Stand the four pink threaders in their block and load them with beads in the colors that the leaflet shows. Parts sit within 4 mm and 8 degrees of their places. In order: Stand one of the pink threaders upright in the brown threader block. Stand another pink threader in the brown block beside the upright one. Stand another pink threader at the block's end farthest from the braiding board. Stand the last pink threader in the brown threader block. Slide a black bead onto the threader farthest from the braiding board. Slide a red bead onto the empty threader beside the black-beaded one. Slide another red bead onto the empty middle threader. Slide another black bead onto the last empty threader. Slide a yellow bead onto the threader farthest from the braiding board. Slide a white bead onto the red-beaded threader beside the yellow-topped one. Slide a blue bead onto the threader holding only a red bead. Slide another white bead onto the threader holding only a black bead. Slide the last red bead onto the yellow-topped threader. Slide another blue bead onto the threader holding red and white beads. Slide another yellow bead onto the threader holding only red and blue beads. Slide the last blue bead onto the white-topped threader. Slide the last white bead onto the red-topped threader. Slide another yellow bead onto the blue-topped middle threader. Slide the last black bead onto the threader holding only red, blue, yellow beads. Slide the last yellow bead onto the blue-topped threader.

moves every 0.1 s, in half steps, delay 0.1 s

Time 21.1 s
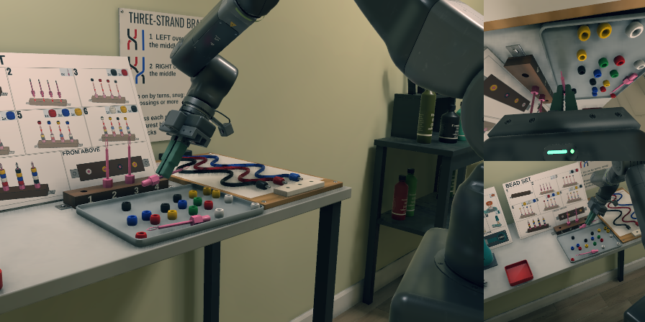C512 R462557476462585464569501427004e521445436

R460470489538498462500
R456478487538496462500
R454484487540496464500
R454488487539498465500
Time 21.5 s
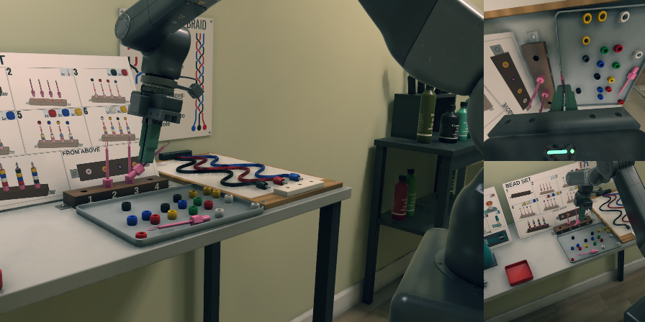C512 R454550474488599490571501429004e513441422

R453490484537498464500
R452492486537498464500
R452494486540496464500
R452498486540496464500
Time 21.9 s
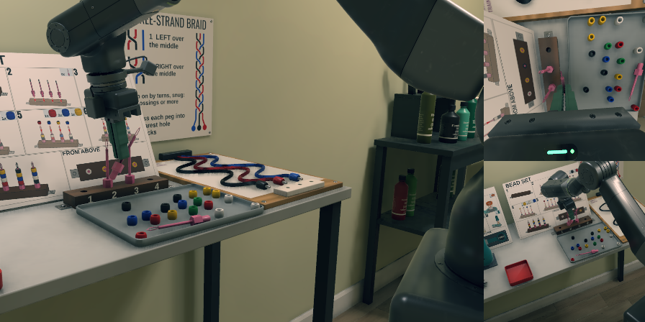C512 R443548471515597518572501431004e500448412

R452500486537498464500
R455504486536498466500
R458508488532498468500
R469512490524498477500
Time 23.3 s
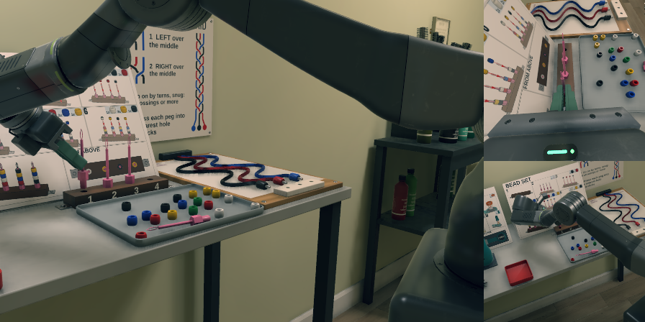C512 R427551467547570553575500434004e478480401

hold
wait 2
R501500498
R501502498
R502506497
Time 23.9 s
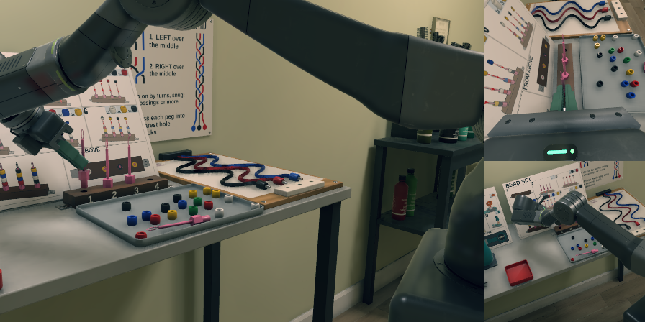C512 R427551467547570553575500434004e479480401

R503508499
R503510499
R503510499
R503510499
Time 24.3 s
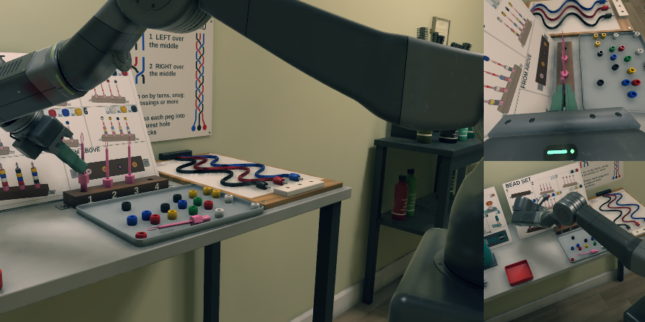C512 R427553467547570553575500434004e478481401

R503510499
R503510499
R503510499500500500514
R502506501
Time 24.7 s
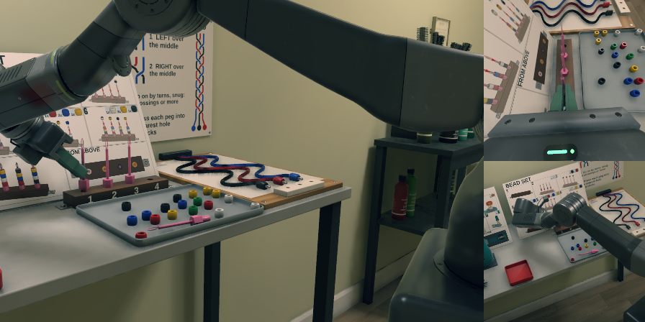C512 R427556467547570553575500434004e478482401

hold
R503498499
hold
hold
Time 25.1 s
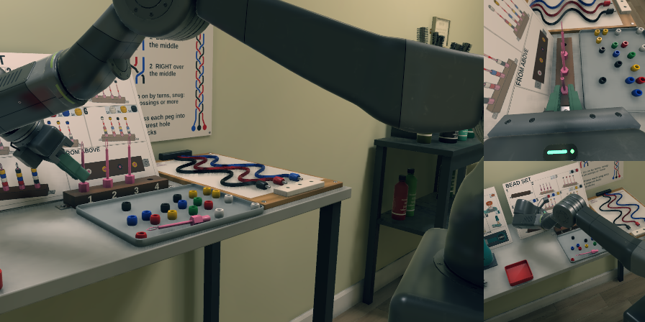C512 R427557467547570553575500434018e478483401

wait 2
R495488492
R490476482
R499472471499500502500
R517474461498502503500
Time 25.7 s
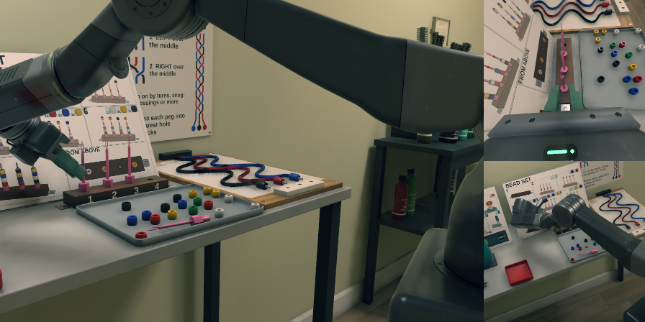C512 R426555465547570553575500434018e477482400

R546484453497504505500
R572494451496506507500
R590502451494510506500
R594506453494512506500
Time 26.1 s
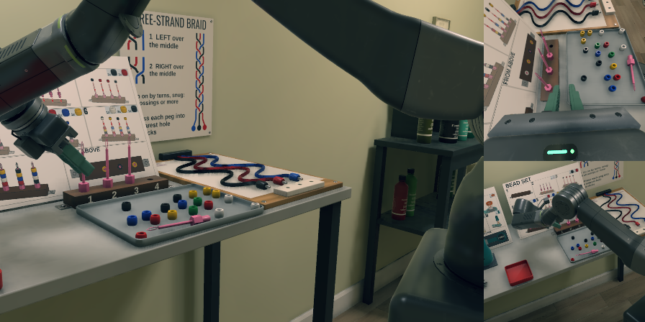C512 R435551455546573551573501432018e483466395

R593512455494512506500
R594514456494512506500
R595516458492514505500
R596518461493516503500
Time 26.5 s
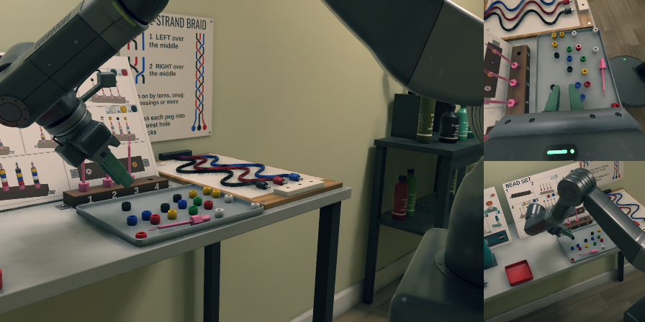C512 R455554445547577544567501426018e492449392

R592520463496516502500
R584522465496516502500
R563518476496510502500
R540516485499506502500
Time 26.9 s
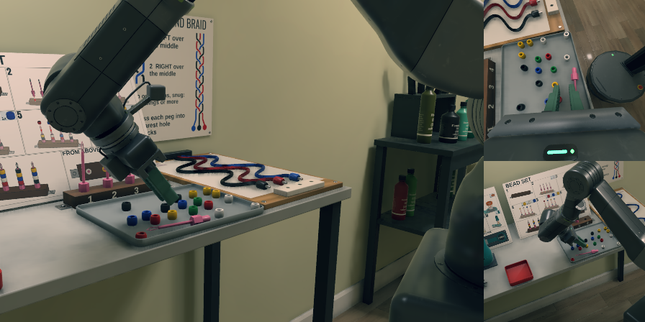C512 R474559437549579536558500419018e498441390

R519510493
R506506499
R502502501
hold
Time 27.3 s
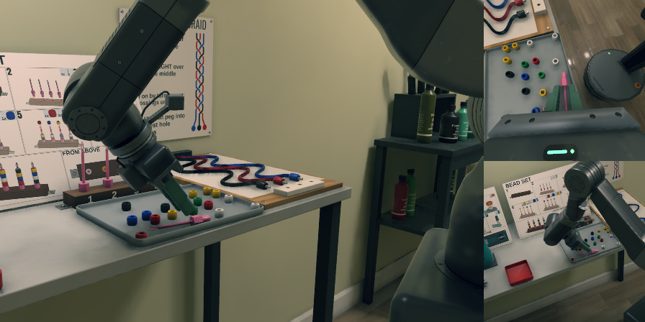C512 R480561435550580534556500417018e499441390

hold
R503510499
R503520499
R500522500
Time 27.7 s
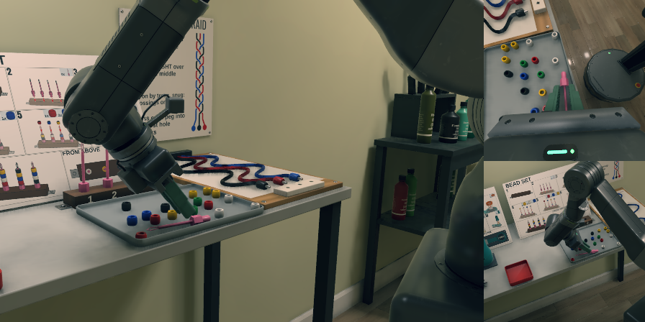C512 R480563435550580534556500417018e498441391

R500518500500500500482
R503510499
R503504499
hold
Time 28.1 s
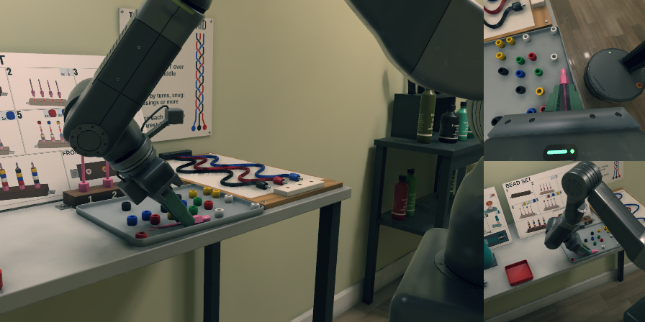C512 R480567435550580534556500417006e496444391

hold
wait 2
R500484500498500503500
R499466502494500506500
R496452514488498516500
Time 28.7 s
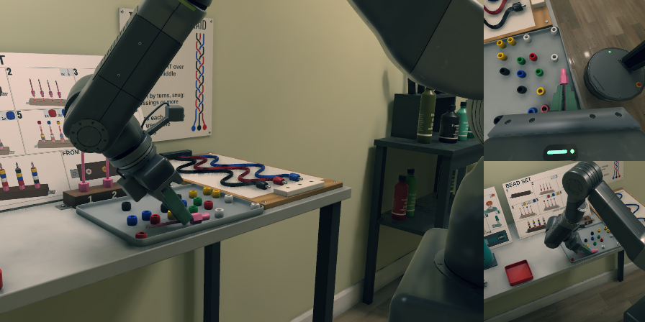C512 R479564435549581533556500417004e497443391

R488448526478498527500
R482452540470498536500
R476460553467496541500
R474468564469496542500
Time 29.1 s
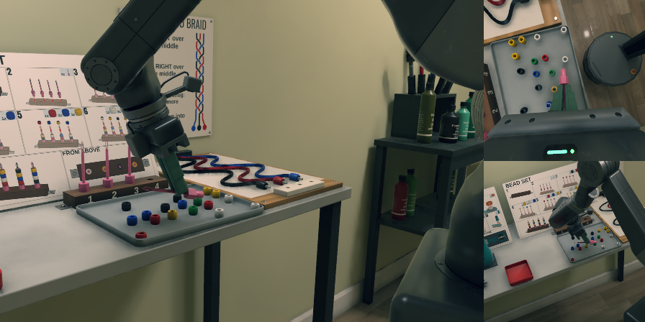C512 R476554442530594518558497418004e508432396

R472476567469496542500
R471482569469496542500
R469486571469496542500
R469490571467496541500
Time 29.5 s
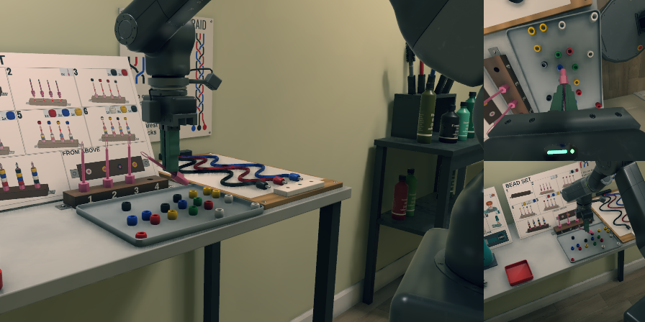C512 R469550457499600495561497421004e518429408

R471492569467496541500
R471496569469496542500
R471496569469496542500
R472498570466496542500
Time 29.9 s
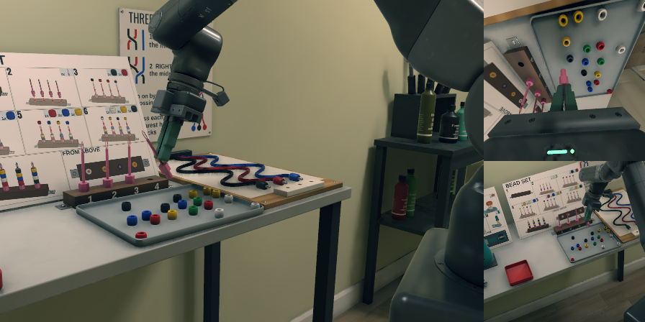C512 R462548473470591471564497423004e522436426

R472500570466496542500
R473504568467498541500
R476506560472498537500
R484512544481498526500
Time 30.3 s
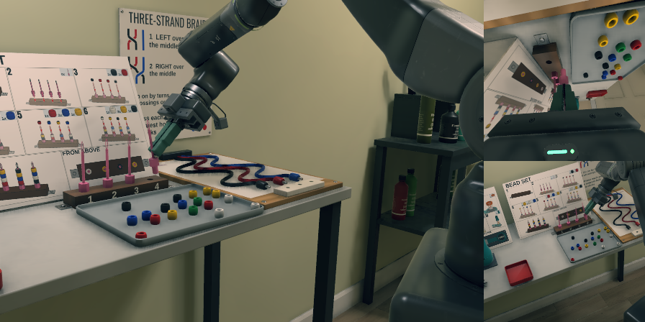C512 R456549489446568451567499426004e524453446

R490516527489498514500
R495512511
R499506502
R501502498
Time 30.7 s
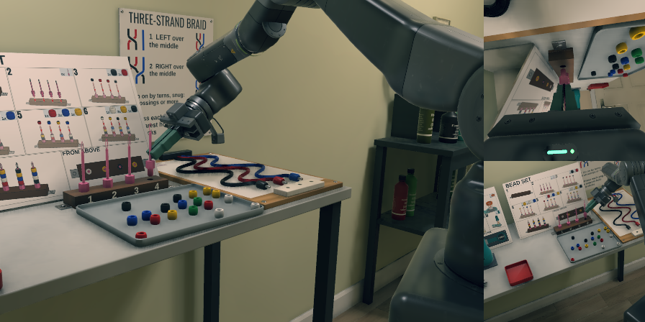C512 R454552494441559445568500427004e524466455

hold
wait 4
R500498496
R499498494
hold
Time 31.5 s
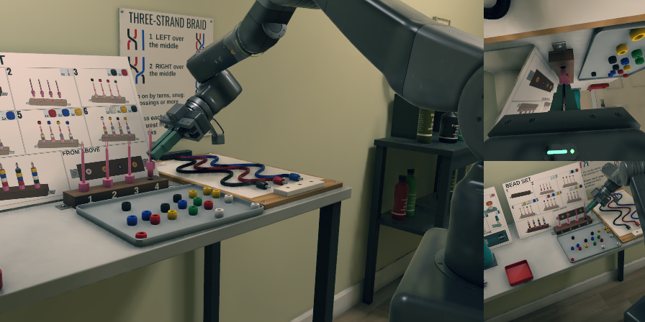C512 R454552494441559445568500426004e524466455

hold
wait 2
R502500497
R502504497
R501508498
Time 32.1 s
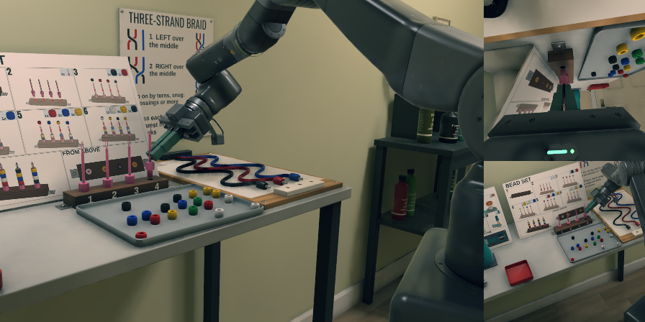C512 R454552494441559445568500426004e524466455

R499510497
R499508497
R502508497
R502510497
